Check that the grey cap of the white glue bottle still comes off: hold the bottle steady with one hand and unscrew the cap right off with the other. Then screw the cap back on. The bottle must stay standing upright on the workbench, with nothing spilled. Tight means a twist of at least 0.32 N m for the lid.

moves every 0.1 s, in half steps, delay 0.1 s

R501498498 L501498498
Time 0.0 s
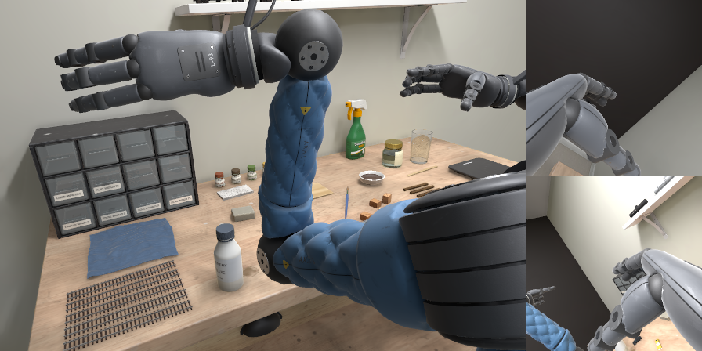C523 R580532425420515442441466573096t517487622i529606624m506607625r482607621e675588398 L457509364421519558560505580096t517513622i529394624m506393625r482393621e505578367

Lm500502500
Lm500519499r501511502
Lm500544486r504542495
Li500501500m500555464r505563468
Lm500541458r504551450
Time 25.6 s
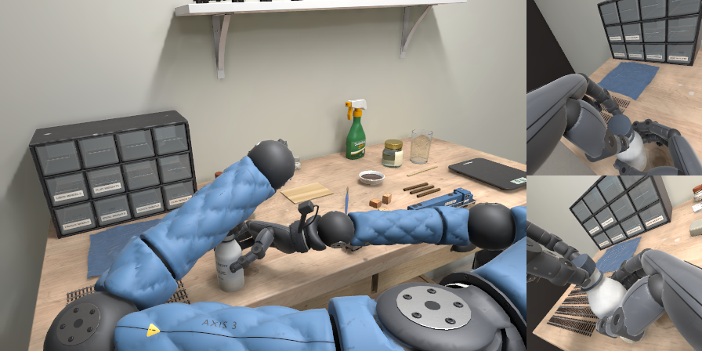C523 R477606406419534452449500586046t517512623i526574625m506574624r485574621e606594405 L476587403504593536597505478017t517479623i525436625m506455564r486457557e455570321

L502500499491500484500
L504500499495500491500
hold
hold
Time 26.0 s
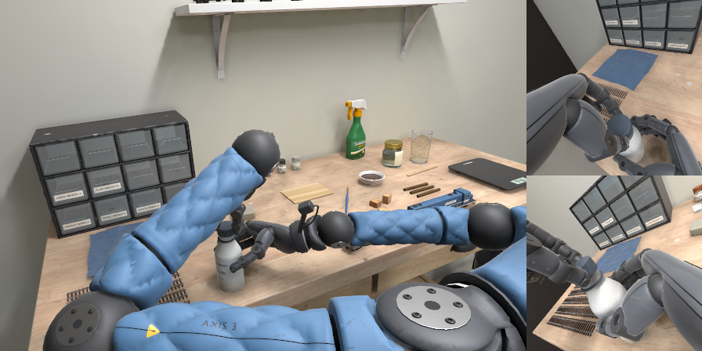C523 R477606406419534452449500586046t517512623i526574625m506574624r485574621e606594405 L476588403513594532597495478016t517478623i525436625m506455564r486457557e455570321

L502500499
L502502499
L503504497
L503504497500502500500
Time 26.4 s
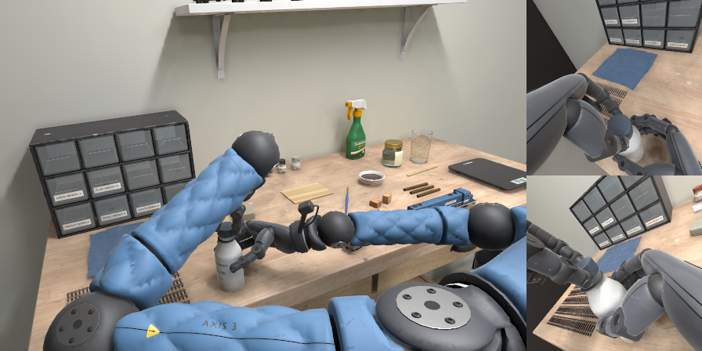C523 R477606406419534452449500586046t517512623i526573625m506574624r485574621e606594405 L476589403513594532597495478016t517478623i525436625m506455564r486457557e455570321

L502502499500510500500
L502502499500520500500
L500500500499538498500
L499500502498554499500
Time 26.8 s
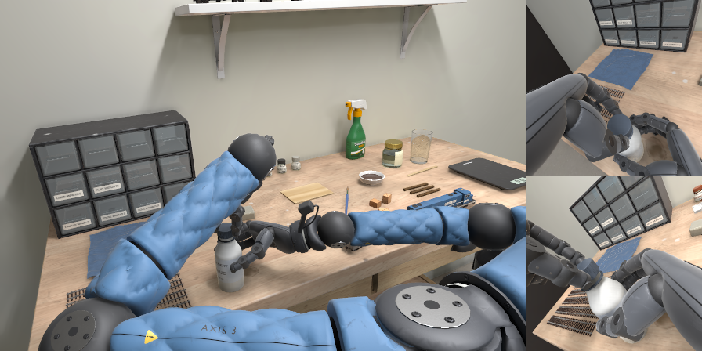C523 R477606406419534452449500586046t517512623i526573625m506574624r485574621e606594405 L476589403516594531594495467016t517478623i525436625m506455564r486457557e454570315

L499502502498562501500
L499500504500566500500i497538479
L499500504500568500500
L499500504500568500500
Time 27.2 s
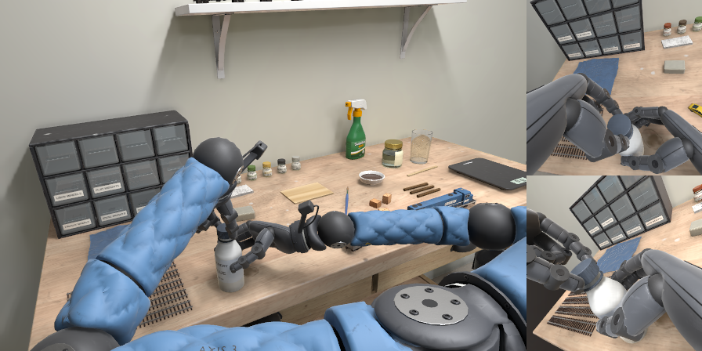C523 R477606406419534452449500586046t517512623i526573625m506574624r485574621e606594405 L475589404528594519570494428016t517478623i525436625m506455564r486457557e455569306

L500500506500568500500
L500500506500566500500
L502500506500566500500
L502500506500568500500
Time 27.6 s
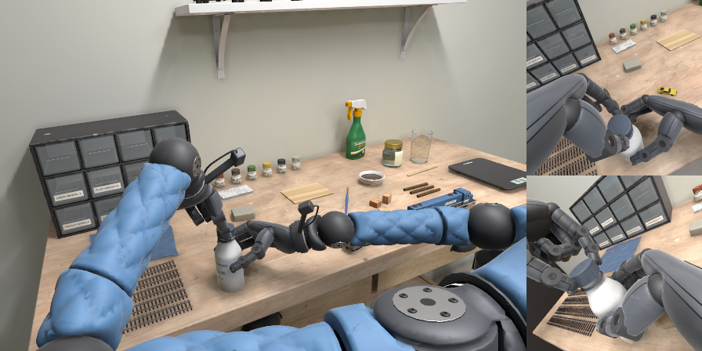C523 R477606406419534452449500586046t517512623i526574625m506574624r485574621e606594405 L475589405534594504527494404017t517479623i525436625m506455564r486457557e455570308

L502500508500568500500e498506552
L504500507500566500500
L505500505500566500500
L505500505500562500500
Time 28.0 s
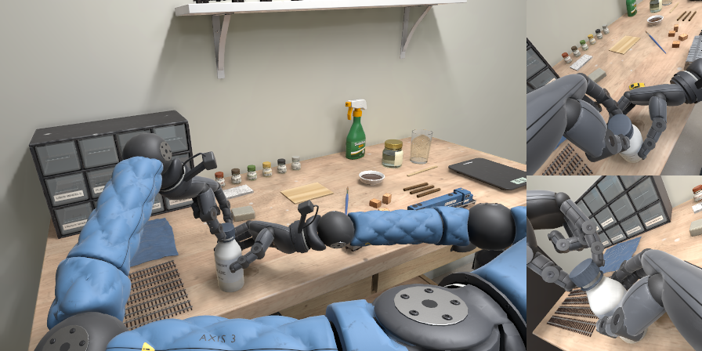C523 R477606406419534453449500586046t517512623i526574625m506574624r485574621e606594405 L476589406532594487478494403017t518479623i525436625m506455564r486457557e455571320

L505500503500546500500
L502498501500528500500t505469491i497530486
L504498499t502489498i499511497
L503498497t500501500i500499500
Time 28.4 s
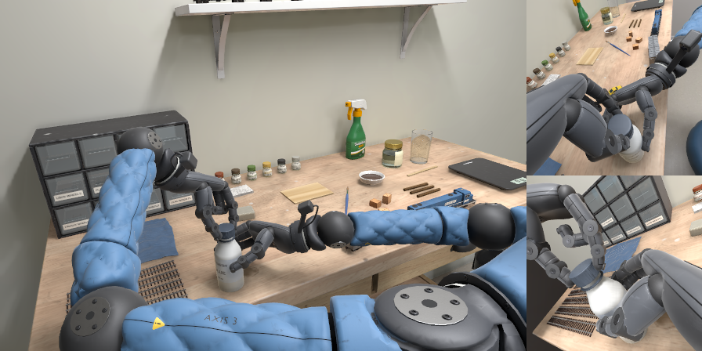C523 R477606406419534453449500586046t517512623i526574625m506574624r485574621e606594405 L476589406528594479451495413017t518479623i525436625m506455564r486457557e455572327

L501498496500498500500t500501500
L501498498500494500500t500501500i500499500
L501498498501488502500t500502500i500499500
L501498496501480502500t500504500i500494500m500500502r500501501
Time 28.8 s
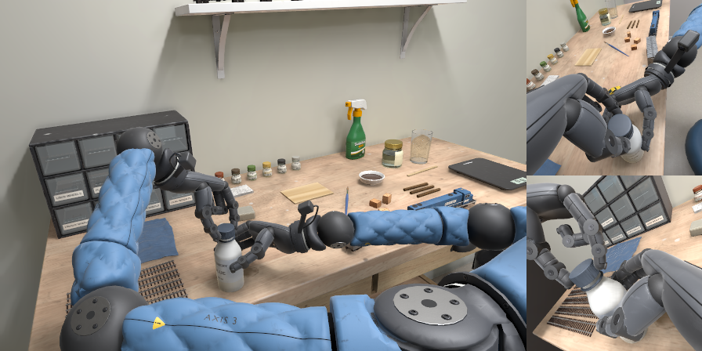C523 R477606406419534453449499586046t517512623i526574625m506574624r485574621e606594405 L476589406528594479453495412021t517482624i525433625m506455564r486457557e455572325

L500496494500454500500t500507499i501488499m500501505r500501505
L498496492500428500500t500503500m500500506r500503507
L499496490500414500500t499500500i500495500m500500506r500502507
L501498489500412500500m500500506r500501505
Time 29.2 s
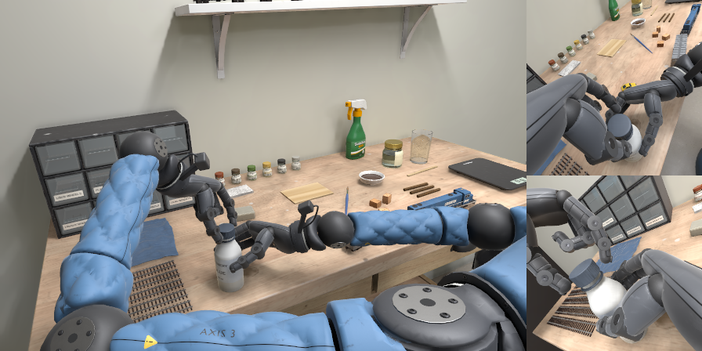C523 R477606406419534452449499586046t517512623i526574625m506574624r485574621e606594405 L476589406532594489484494401031t517487623i526423625m506456568r487459561e454571316

L504498491500412500500
L504496491500412500500t500499500
L506496492502412499500m500500501r500500501
L506496492502412499500t500498500i500503500m500500501
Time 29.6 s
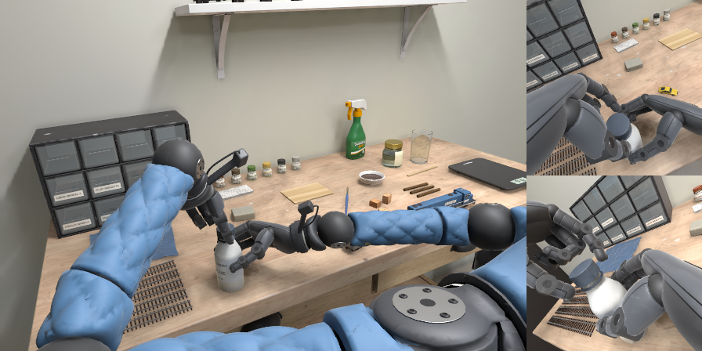C523 R477606406419534453449499586046t517512623i526574625m506574624r485574621e606594405 L476589404531594514555494417029t517485623i526423625m506456574r487460566e455569305

L506496492500412500500t500495500i499505500e496502555
L507496494500414500500i499505500e498502575
L507496496500436500500t500496500i499506500
L506498498500460500500t500496500i499506500
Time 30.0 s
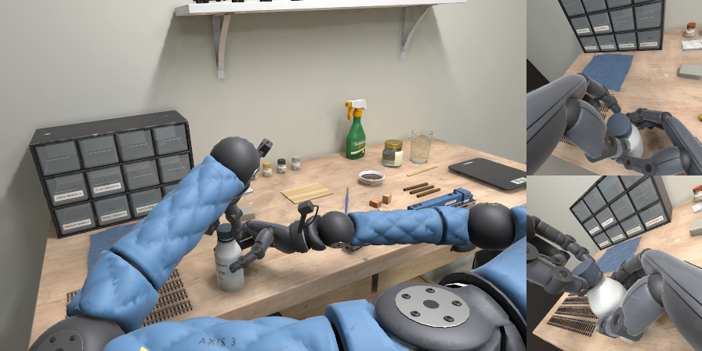C523 R477606406419534452449499586046t517512623i526574625m506574624r485574621e606594405 L476589403517594530594495465023t517481623i526428625m506456575r487460567e454569318

L503498497498480501500t500496500i499506500
Lt500496500i499506500
L502498499t500495499i499507498
L502500501499502498500t502480495i498522492m500500498r500500498
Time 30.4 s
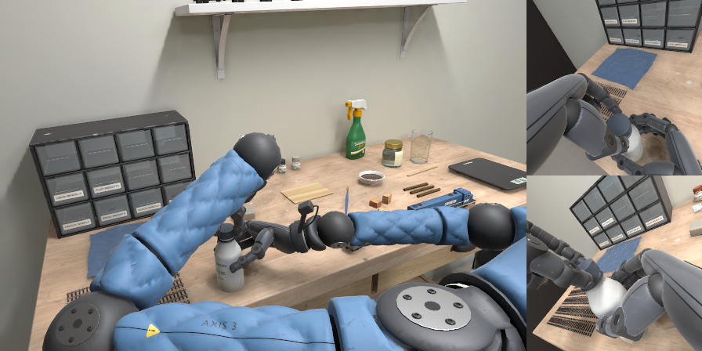C523 R477606406419534452449499586046t517512623i526574625m506574624r485574621e606594405 L476589403512594532597495478018t517478624i525432626m506456575r487460567e455570321

L502500501499508498500t504466488i497534484m500500497r500500497
L502498499500518500500t505461484i497537480m500500497
L500498500500536500500t507460484i497539480m500500497r500500497
L498498501500552500500m500500497r500500497
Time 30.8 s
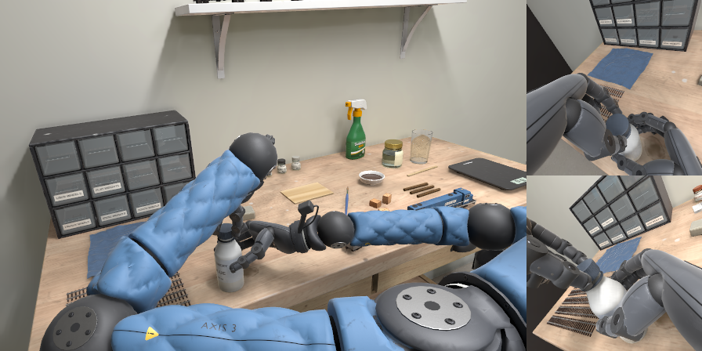C523 R477606406419534452449499586046t517512623i526574625m506574624r485574621e606594405 L476589404515594531596494471014t513476623i525434625m506456572r487460564e454570319

L496498501500562500500i497539479m500500497r500500497
L497498503500566500500m500500497r500500497
L497498503500566500500
L497498505502566499500t511461484m500500497r500499497
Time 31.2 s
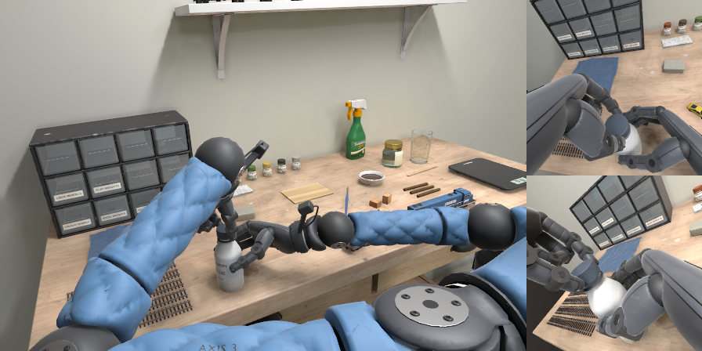C523 R477606406419534453449499586046t517512623i526574625m506574624r485574621e606594405 L476589404527594521575493434014t512476623i525434625m506456568r487460560e455569308

L499500504502568499500
L499498504502568501500m500500497
L500498506502566499500r500499499
L502498506502566499500
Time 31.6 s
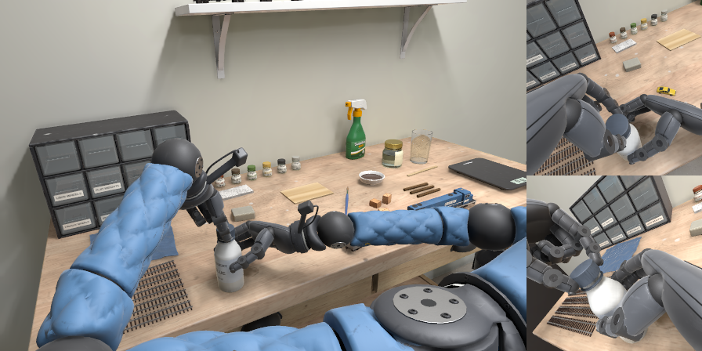C523 R477606406419534453449499586046t517512623i526574625m506574624r485574621e606594405 L476589405534594506533494406014t513476623i525434625m506456565r487459558e455569306

L502498506502566499500
L504498507500566500500e499506558
L504498507500566500500
L504498505502562499500
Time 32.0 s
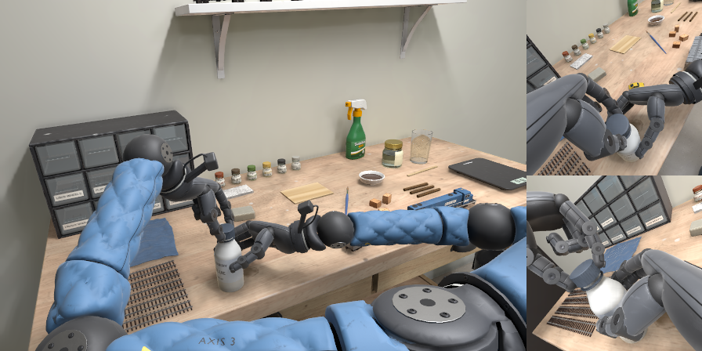C523 R477606406419534453450500586046t517512623i526574625m506574624r485574621e606594405 L476589405532594487479493402015t514476623i525434625m506456564r487458557e454571319

L505498503502548499500t510460483m500499499r500499499
L505498503501530502500
L502498501501514502500
hold
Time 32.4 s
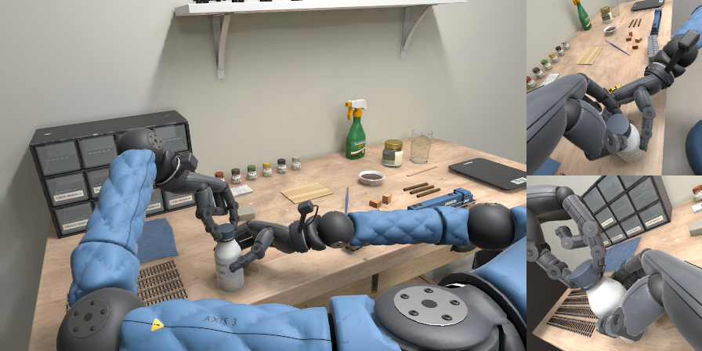C523 R477606406419534453449500586046t517512623i526574625m506575624r485574621e606594405 L476589406527594478450494413015t515476623i525434625m506455563r486457556e455572326

hold
Lt507468489i497532485
L501498502500498500500t503487497i499513496
L501498502500496500500t500501500i500499500
L500498500500494500500t500501500i500499500
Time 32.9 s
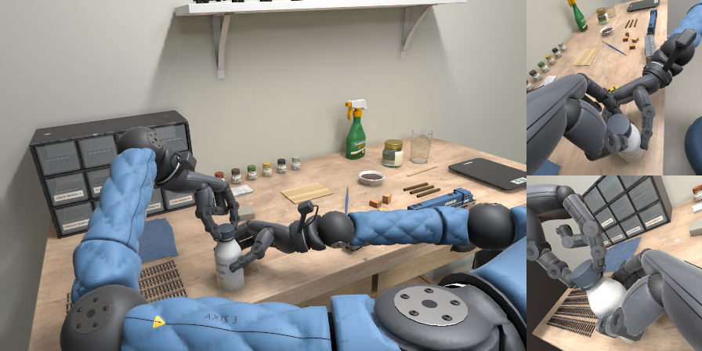C523 R477606406419534453449500586046t517512623i526574625m506575624r485574621e606594405 L476589406527594478451494413018t516478623i525434625m506455563r486457556e455572326

L501498498500488500500t500501500i500498500
L501498498500478500500t500501500i500498500
L499498496500452500500t500503500i500495500m500500501r500500501
L498498492500428500500t501507500i501491500m500501505r500501505
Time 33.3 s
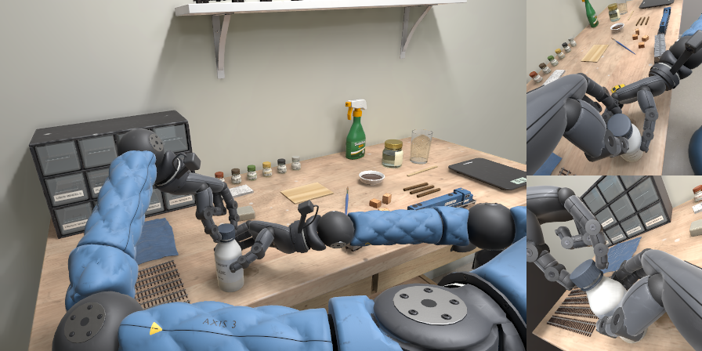C523 R477606406419534452449499586046t517512623i526574625m506574624r485574621e606594405 L476590406530594482463494407021t515480624i526431625m506455563r486457556e455572324

L501496487500416500500m500502507r500503506
L501496489500412500500t501503500m500501508r500502507
L502496491500412500500t501500500i500499500m500500506r500501505
L504496491500412500500t500499500m500500504r500500504
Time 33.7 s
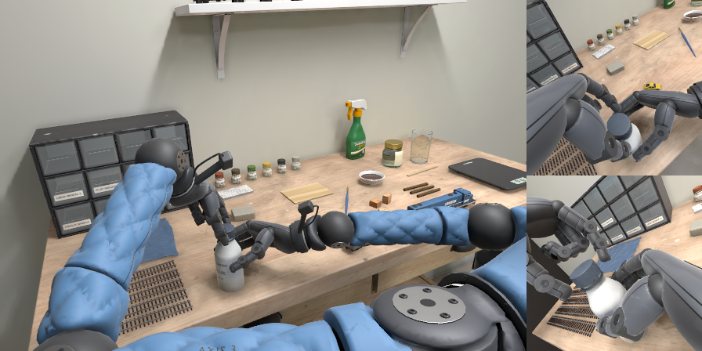C523 R477606406419534453449499586046t517512623i526574625m506574624r485574621e606594405 L475590405534594505533493406030t517486624i526423625m506457572r487460564e455569306

L506496492502412499500t500499500
L506498492500412500500t500497500i500503500m500500502
L508498492500412500500t500495500i499505500r500500501
L509496494500414500500t500495500i499506500e497502573
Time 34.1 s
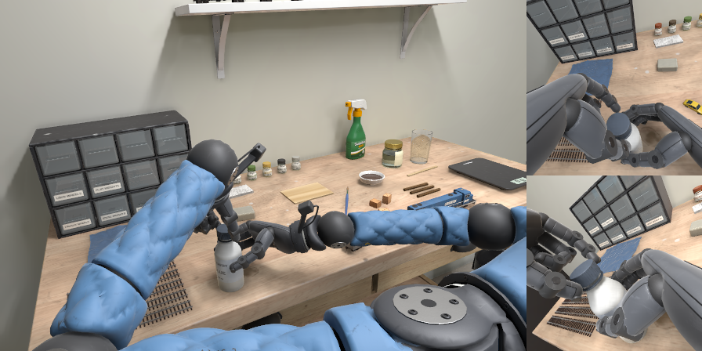C523 R477606406419534453449499586046t517512623i526574625m506574624r485574621e606594405 L476590404523594525584494446026t517483624i526426625m506457575r487460566e454570310

L507496496500434500500t500496500i499506500
L504496499501460502500t500496500i499506500
L503498497498482501500t500496500i499506500
Rt501538491i499480495m500487496r500495499 Lt500496500i500501500
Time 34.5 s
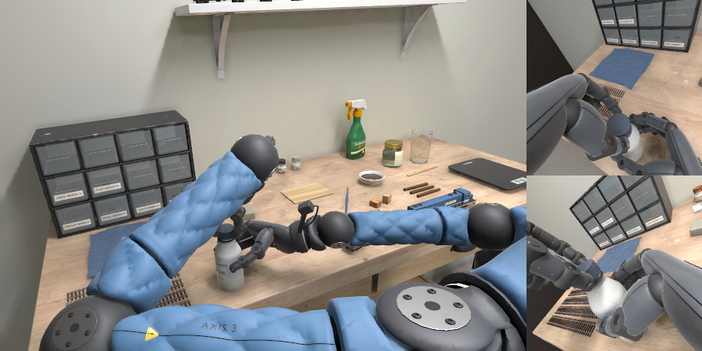C523 R477606406419534453449499586046t517512623i526574625m506574624r485574621e606594405 L476589403513594532597495477018t517479624i525432626m506456575r487460567e455570320

L502498499t501488498i499514496m500500498r500500499
L502498501t503473492i498528488m500500497r500500497
L502498501500506500500t505461484i497539479m500500497
L502498499500516500500i497537480m500500497r500500497
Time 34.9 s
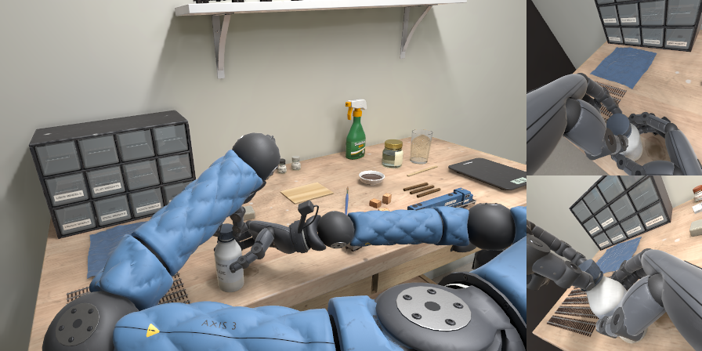C523 R477606406419534452449499586046t517512624i526574625m506574624r485574621e606594405 L477589404514594531597494476014t514476623i525434625m506456573r487460564e455570321

L500498500500536500500t507461484i497539480m500500497r500500497
L498498501500552500500t509462484m500500497r500500497
L496498501500562500500m500500497r500500497
L497498503500564500500
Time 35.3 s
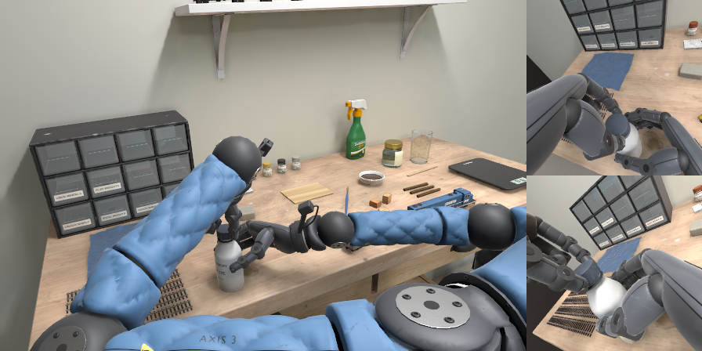C523 R477606406419534453449499586046t517512624i526574625m506574624r485574621e606594405 L476589404522594526586494449013t513475623i525433625m506456569r487460561e454569314

L497498505502564499500t510463484i497539479m500500497r500499497
L497498505502566499500
L499498504502566499500t510462484m500500497r500499498
L500498506502566499500
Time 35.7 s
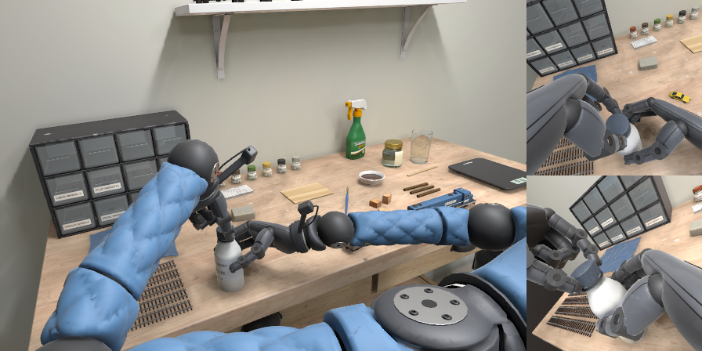C523 R477606406419534453450499586046t517512624i526574625m506574624r485574621e606595405 L476590404533594510547493412014t516476623i525434625m506456566r487459558e455569305

L502498506502564501500m500499498r500499499
L504498505501562502500
L505496505500556500500
L505496503500550500500
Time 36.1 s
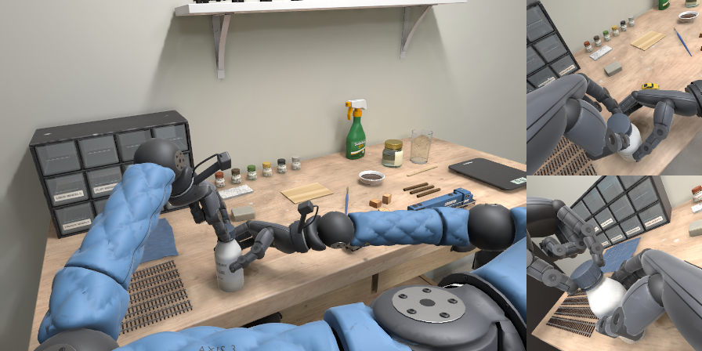C523 R477606406418534453450499587046t517512624i526574625m506574624r485573621e606595405 L476590405534594497509494401016t519477624i525434625m506455564r486458557e454570309

L504496501500538500500e500502529
L504496499500528500500t501460483i497538480
Rt500540490i499481495r500496500 L504496499500518500500
L504496499500510500500
